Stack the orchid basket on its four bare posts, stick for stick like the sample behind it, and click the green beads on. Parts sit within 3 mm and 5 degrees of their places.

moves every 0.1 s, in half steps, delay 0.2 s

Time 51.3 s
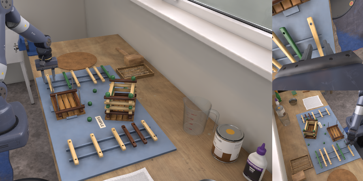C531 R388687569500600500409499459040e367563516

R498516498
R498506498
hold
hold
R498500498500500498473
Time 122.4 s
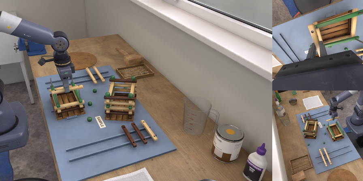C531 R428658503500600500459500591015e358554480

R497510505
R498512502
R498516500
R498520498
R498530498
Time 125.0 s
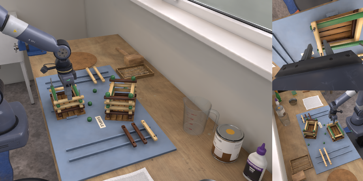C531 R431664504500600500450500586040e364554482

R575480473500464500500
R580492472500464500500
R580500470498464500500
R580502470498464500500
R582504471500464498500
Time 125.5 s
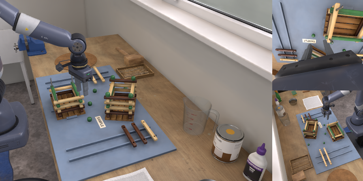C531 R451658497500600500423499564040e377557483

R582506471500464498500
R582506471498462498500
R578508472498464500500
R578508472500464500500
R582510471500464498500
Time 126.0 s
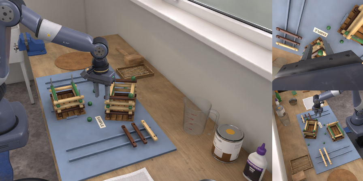C531 R476660488499600500405499531040e396564482

R580512470500464498500
R580514472500464498500
R580516472498464498500
R577518474498464500500
R578522472500464500500
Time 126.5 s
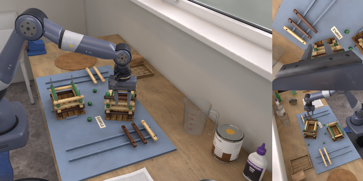C531 R497663481500600500400500501040e414577480

R575526473500464498500
R569530476500466498500
R558532478500468498500
R545536483500474498500
R529534490498482500500
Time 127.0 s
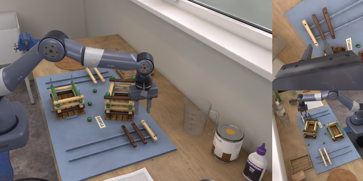C531 R518671474500600501406500466040e431597476

R513528495498490500500
R503520497500496498500
R498510500500498498500
hold
hold
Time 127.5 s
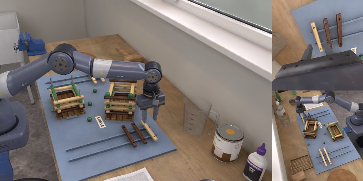C531 R521676473500600500409500459040e436605476

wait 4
R494502499
hold
R494500499
hold
hold
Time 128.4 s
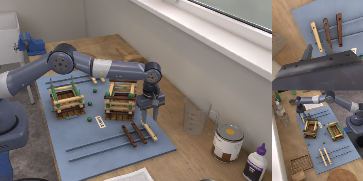C531 R521677473500600500409500459040e436604476

R497512497
R497524497
R497542495
R497550497
R497550497
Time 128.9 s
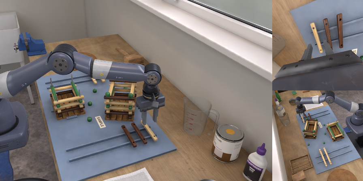C531 R521681472500600500409500459040e436606476

R496540499500500500487
R496528499
R496516499
R496506499
R496502499
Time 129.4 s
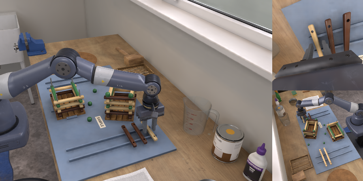C531 R521691472499600500409499459027e438610475

R496500499500500498473
hold
R496500501500500500500
hold
hold
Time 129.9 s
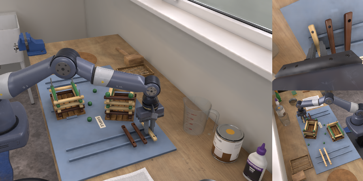C531 R521691472500600500409500459015e438609475

R496500499
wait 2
R496486499
R496470499500502500500
R494444501500510500500
R489422502500518500500
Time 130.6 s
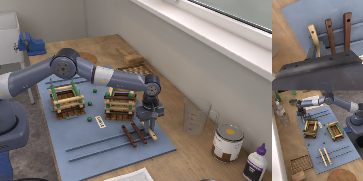C531 R521687472500600500408500460015e437608475

R482404508500526500500
R475402513500530500500
R463406521500532500500
R449414526502532500500
R435430535502530500500
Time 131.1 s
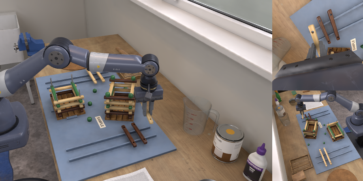C531 R515662476500600500401500486015e430595477

R423450543500530500500
R416472549500532502500
R411490552500532502500
R409502552502532500500
R409502552502530500500
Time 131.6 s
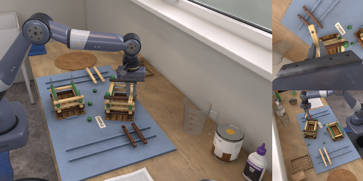C531 R497652487500600500401500513015e412575482

R406502553500532500500
R407502553500532500500
R409502552502530502500
R409502552502530502500
R409502552502532500500
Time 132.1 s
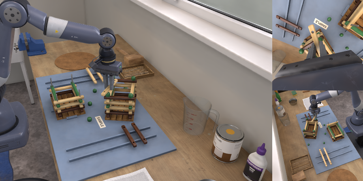C531 R470653504500600500410500544015e392563486

R409502552500532500500
R409504552500532502500
R409504552502532502500
R409504552502532500500
R411506552502532500500
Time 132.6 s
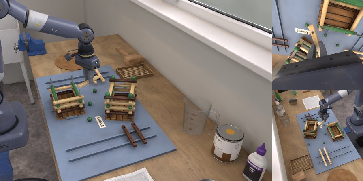C531 R448653517500600500425500567015e375557487

R408506554502532500500
R411508552502530500500
R416508549502528502500
R425508543502526502500
R437508535500522500500
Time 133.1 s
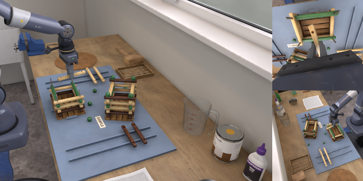C531 R422655533500600500449500586015e363555485

R451510526500516500500
R470510516502510502500
R482508508
R491506504500502500500
hold
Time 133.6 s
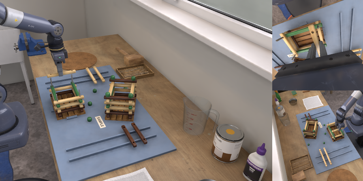C531 R413657538500600500459500591015e361554485

R498500498
hold
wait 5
R500500498
hold
hold
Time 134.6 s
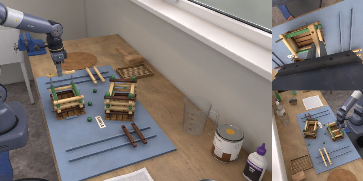C531 R413657538500600500459500591015e361554485

R498502498
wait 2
R495502505
R492502510
R493504513
R494508509
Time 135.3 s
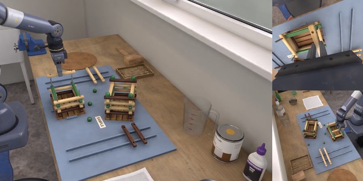C531 R412658540500600500459500591015e361554486

R495510503
R496512499
R498516500
R498520500
R498530498
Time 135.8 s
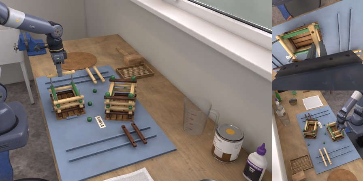C531 R412660541500600500459500591015e363555488

R498542498
R498546498
R498542498
R498532498
R498520500
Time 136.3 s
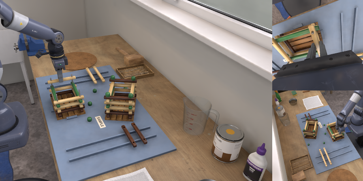C531 R412670541500600500459500591015e367556493

R498510500
hold
hold
R498502498502500500512
hold
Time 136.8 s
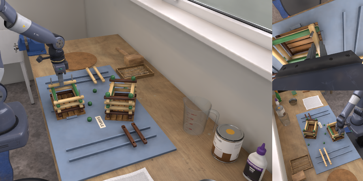C531 R412673541500600500459500591015e368556494

hold
hold
hold
hold
R498488500500498498507
R498472500500494498513
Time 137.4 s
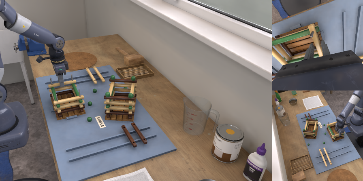C531 R412673541500600500459500591027e368556494

R501458504500484500500
R506450510500474500500
R510448521500466500500
R514452530498464500500
R521462537498464500500
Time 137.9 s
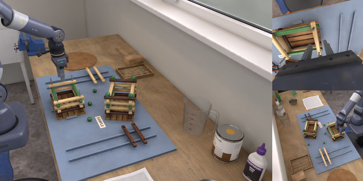C531 R413662544500600501443500582040e365555490

R524472542500464500500
R527480547500464500500
R528486549500464500500
R528494551500464500500
R526500551502464500500
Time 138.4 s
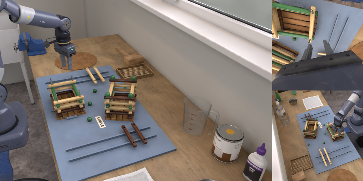C531 R421655556500600500419500558040e370557497

R528504551502464500500
R528506551500464498500
R528510551500464498500
R528512549500466500500
R528516549500464500500
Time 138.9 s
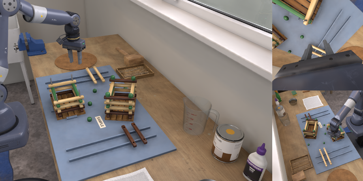C531 R430656572500600500403500524040e378563509

R526520549502464498500
R525524546502464498500
R527528545500464500500
R526532542500464500500
R522536540500464498500
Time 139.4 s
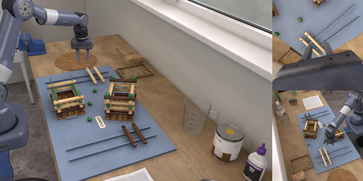C531 R438662585499600500401499490040e386571521

R516538532500468498500
R513540525502470500500
R509540514502476500500
R505536507500482498500
R502528502500488498500
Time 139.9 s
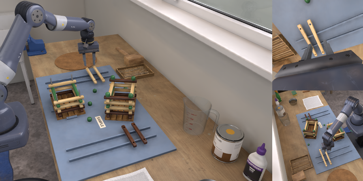C531 R442672593499600500407499464040e392580529

R500520500500494500500
R498510498
hold
hold
hold
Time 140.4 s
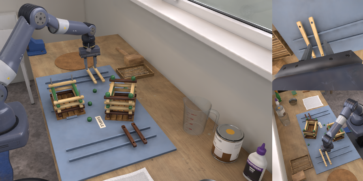C531 R442677593500600500409500459040e393582531

hold
R501510496
R501524496
R500542498
R498552498
R498548498
R498540498500500500487
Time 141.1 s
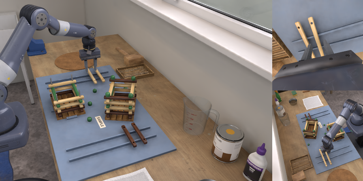C531 R442685593500600500409500459040e395585533

R498526498
R498516498
hold
R498502498
R498500498502500500473
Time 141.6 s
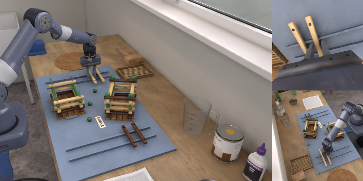C531 R442691593500600499409499459027e396588535

hold
hold
hold
hold
hold
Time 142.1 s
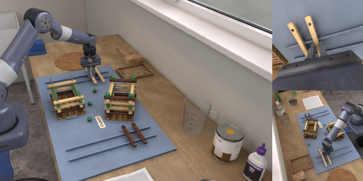C531 R442691593499600500409500459015e396588535

R498486498
R497468495
R494444489
R491424477
R485416458
R477420438
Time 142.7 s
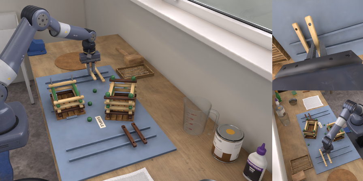C531 R441678590500600501409500459015e393582530

R470432424
R467444417
R466454411498500500500
R464460404
R462468402
